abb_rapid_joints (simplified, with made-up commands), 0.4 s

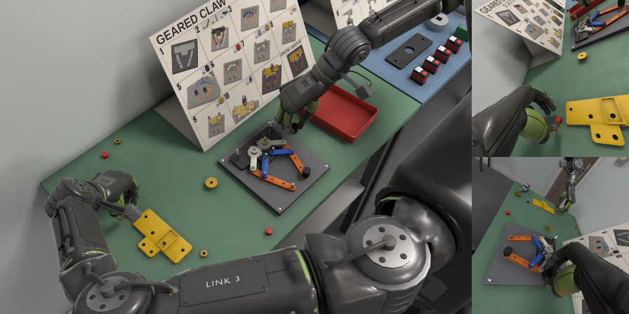R joints 83 49 -104 119 70 -37 10, 395 -76 77, 0 2 -100, 40 92 2, 8, tips 15 35 124, 23 59 125, 5 58 125, -10 43 56, -22 42 51. L joints 83 59 -109 75 130 -43 -65, 519 325 36, -1 0 -100, -50 86 1, 22, tips 15 -28 124, 24 -65 125, 6 -66 125, -10 -40 66, -21 -39 60. Torso joints 385. Base. Camera 16 492 915, 40 -40 -82, -70 -71 0
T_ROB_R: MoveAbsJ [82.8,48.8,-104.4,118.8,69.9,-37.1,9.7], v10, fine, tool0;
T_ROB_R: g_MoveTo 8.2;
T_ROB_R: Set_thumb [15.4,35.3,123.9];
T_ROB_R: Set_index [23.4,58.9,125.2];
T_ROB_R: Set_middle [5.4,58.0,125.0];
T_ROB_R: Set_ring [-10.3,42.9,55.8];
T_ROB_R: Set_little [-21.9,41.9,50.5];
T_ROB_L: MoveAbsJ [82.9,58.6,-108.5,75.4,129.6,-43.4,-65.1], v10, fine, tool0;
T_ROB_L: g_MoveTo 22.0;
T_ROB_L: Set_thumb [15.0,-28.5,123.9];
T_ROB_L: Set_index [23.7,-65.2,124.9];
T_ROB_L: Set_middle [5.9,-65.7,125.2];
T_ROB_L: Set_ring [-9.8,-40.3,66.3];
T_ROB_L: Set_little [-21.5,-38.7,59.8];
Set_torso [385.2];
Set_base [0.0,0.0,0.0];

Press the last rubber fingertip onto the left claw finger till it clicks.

T_ROB_R: MoveAbsJ [82.0,37.9,-104.3,116.6,93.0,-37.7,-26.0], v300, fine, tool0;
T_ROB_R: g_MoveTo 0.0;
T_ROB_R: Set_thumb [15.8,50.5,118.8];
T_ROB_R: Set_index [21.9,50.4,122.3];
T_ROB_R: Set_middle [5.5,51.2,121.4];
T_ROB_R: Set_ring [-10.6,43.5,55.5];
T_ROB_R: Set_little [-21.5,41.9,50.4];
T_ROB_L: MoveAbsJ [83.0,58.7,-108.6,75.7,129.4,-43.3,-64.8], v10, fine, tool0;
T_ROB_L: g_MoveTo 22.2;
T_ROB_L: Set_thumb [15.2,-28.3,123.9];
T_ROB_L: Set_index [23.6,-64.9,124.9];
T_ROB_L: Set_middle [5.9,-65.3,125.1];
T_ROB_L: Set_ring [-9.9,-40.1,65.4];
T_ROB_L: Set_little [-21.2,-38.7,59.8];
Set_base [-0.1,-0.2,0.0];
